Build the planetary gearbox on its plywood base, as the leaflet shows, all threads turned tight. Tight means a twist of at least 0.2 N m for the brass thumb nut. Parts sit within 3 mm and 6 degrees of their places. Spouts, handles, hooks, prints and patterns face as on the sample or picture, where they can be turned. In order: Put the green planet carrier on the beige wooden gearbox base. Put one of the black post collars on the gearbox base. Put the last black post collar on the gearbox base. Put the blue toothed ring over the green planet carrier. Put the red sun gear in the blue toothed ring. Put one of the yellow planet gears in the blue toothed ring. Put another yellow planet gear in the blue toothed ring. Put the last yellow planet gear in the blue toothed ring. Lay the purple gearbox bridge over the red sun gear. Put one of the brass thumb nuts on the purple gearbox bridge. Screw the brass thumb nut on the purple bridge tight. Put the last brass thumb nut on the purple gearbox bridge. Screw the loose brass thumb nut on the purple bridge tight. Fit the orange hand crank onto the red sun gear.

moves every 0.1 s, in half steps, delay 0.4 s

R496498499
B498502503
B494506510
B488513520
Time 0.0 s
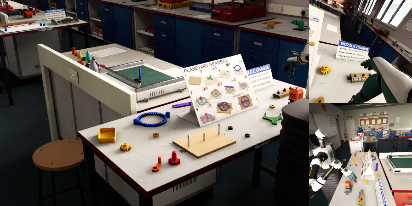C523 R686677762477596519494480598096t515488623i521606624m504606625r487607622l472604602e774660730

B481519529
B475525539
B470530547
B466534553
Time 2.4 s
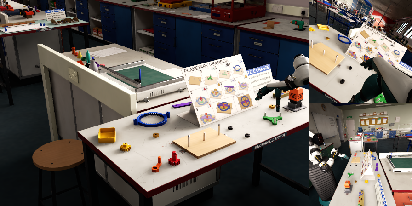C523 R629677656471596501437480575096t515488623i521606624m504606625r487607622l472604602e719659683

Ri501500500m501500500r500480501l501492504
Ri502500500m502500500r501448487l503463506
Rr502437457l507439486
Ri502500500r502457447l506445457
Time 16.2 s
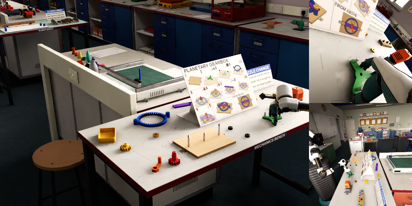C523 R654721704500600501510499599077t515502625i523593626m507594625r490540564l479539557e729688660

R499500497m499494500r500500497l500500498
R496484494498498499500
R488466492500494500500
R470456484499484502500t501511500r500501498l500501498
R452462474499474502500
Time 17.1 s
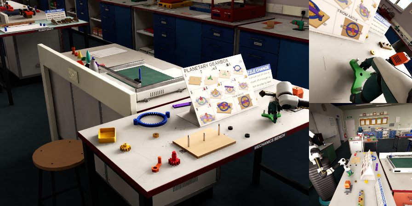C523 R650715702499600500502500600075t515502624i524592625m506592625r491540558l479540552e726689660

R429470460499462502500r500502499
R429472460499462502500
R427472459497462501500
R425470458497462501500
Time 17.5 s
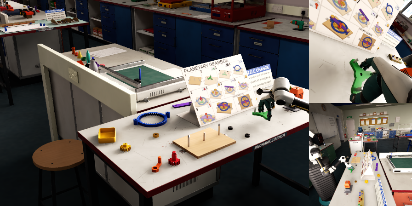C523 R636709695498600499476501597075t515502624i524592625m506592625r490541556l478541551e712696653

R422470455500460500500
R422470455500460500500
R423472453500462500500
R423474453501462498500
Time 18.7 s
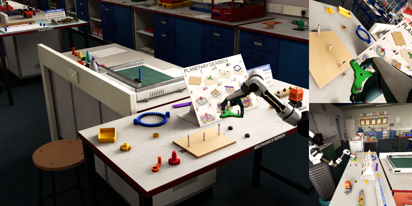C523 R588695668502600498412503547075t515502624i524592625m506592625r490543556l478542551e666691628

R440516457501466503500
R446518461499468504500
R458516469499474504500
R466512474501480503500
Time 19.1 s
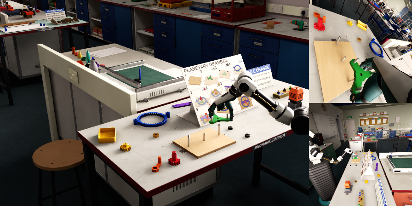C523 R573698659502600499402502521075t515502624i524592625m506592625r490543556l478542551e658685624

R477508480501486503500
R484502484499490502500
R494500492
hold
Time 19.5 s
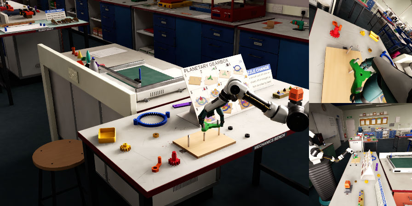C523 R562702652501600499400501500075t515502624i524592625m506592625r490543556l478542551e653680622

hold
hold
hold
hold
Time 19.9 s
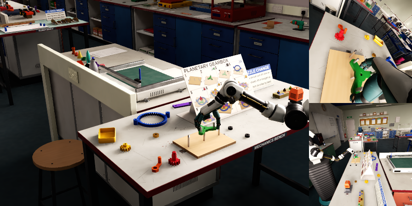C523 R559704650500600499400500494075t515502624i524592625m506592625r490543556l478542551e651679622

R503496497
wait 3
R503496497502500501500
R504498493506504502500
R503500491508506503500
R504502489508508503500
R503500491508508503500
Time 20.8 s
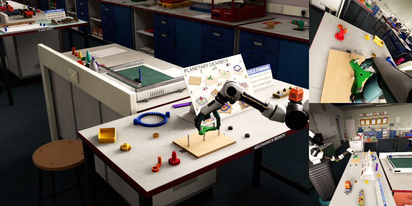C523 R559704650500600500400500494075t515502624i524592625m506592625r490543556l478542551e652679622

R503502491508508503500
R503504492508506503500
R502506494
R501506498
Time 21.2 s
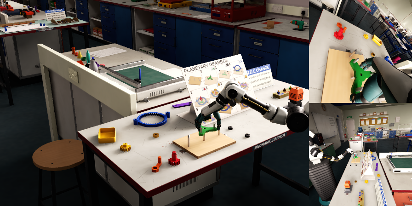C523 R560705649499600505400499499075t515502624i524592625m506592625r490543556l478542551e653682618

R501508498
R503508499
R503510497
R505510497
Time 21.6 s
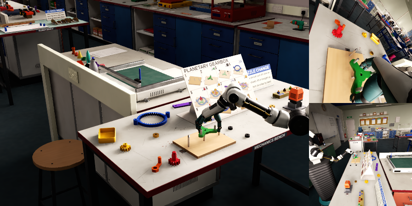C523 R560706648498600508400498502075t515502624i524592625m506592625r490543556l478542551e654683615

R505508497i500492501
R503508497
R503510497
R503508497
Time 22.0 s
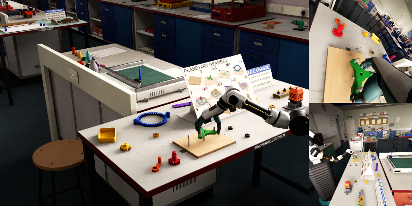C523 R559709648498600508400497502075t515503624i524593625m506593625r490543556l478542551e654684615

R503508497
R503508497
R503508497
R503508497
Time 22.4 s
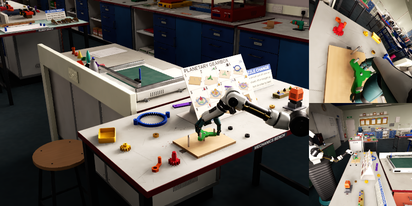C523 R559711648498600508400497502075t515503624i524593625m506593625r490543556l478542551e655684615

R505508497
R505508497
R503510497
R503510497
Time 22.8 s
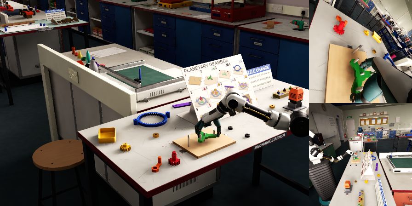C523 R559713648498600508400497502075t515503624i524593625m506593625r490543556l478542551e655685615

R503510497
R503506497
hold
hold
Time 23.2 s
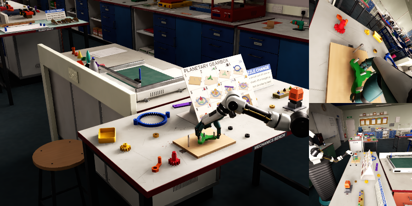C523 R559715648498600508400497502075t515503624i524593625m506593625r490543556l478542551e656685615

hold
Rt500505501i500496501m500497500
Rt500499500i500499500m500499500
Rt500498500i500502500m500502500
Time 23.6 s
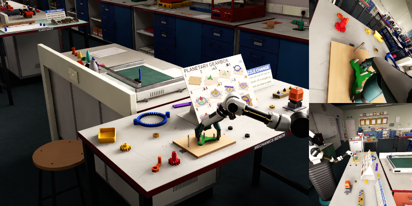C523 R559717648498600508400497502076t515503624i524593626m506594625r490543556l478542551e656685615

Rt500496500i500504500m500504500
Rt500491500i500507500m500507500r500499502l500499501
Rt500493500i500506500m500507500r500497503l500498505
Ri500501500m500502500r500498506l500499504
Rm500498500r500499504l501498504
Rt500501500r500500503l501499504
Rr500500502l501499504
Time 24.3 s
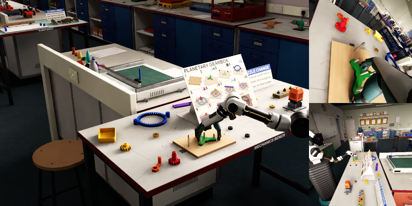C523 R560717648498600508400498502092t515494624i524601625m506601625r490541557l478540552e656685615

Rr500500502l500501503
Rr500500502l500500502
R503492497r500500502l500500501
R503486497r500500502
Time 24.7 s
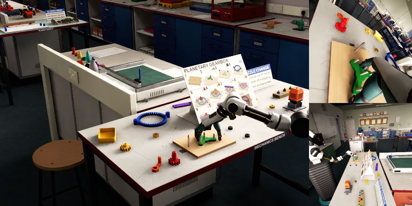C523 R560717648498600508400498502090t515494624i524599626m506599625r490540562l479539557e656685615

R501476496r500500502
R501466498
R501460498
R503462499
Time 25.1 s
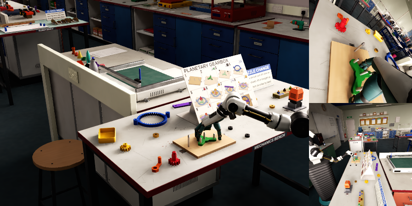C523 R560716648498600508400498502089t515495624i524599626m506599625r490540565l478539559e656685615

R501472498
R501486496
hold
hold
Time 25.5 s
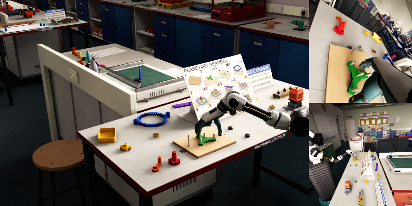C523 R560709648498600508400497502089t515495624i524599626m506599625r490540566l478539559e655684615

hold
R514482502501498503500t500512500i500489500m500488500
R529470508503492505500
R554470516506486513500t500511500i500490500m500488500
R575478523509480518500t500511500i500490500m500488500
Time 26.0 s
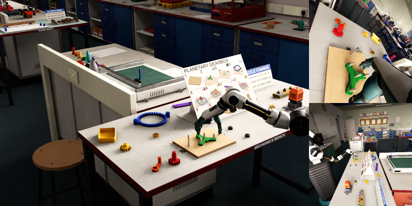C523 R560708648498600508400498502089t515495624i524599626m506599625r490540566l478539559e654683615

R594486527510476520500t500512500i500489500m500488500
R604490530511474518500t500511500i500490500m500488500
R608500529503476505500t500508500m500495500
R605510526496478488500t500502500i500494500m500497500
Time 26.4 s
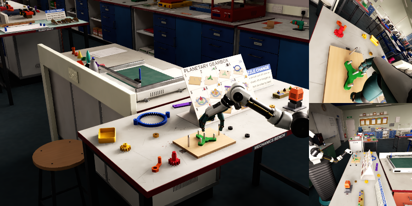C523 R567704651491599511401491495065t515507624i524587626m506586625r490540566l478539559e663691618

R595518525489482477500t500502500m500499500
R585522522487484477500t500502499i500496499m500497499
R570518519486488479500t500500499i500499500m500499500
R558514515489492482500t500501500
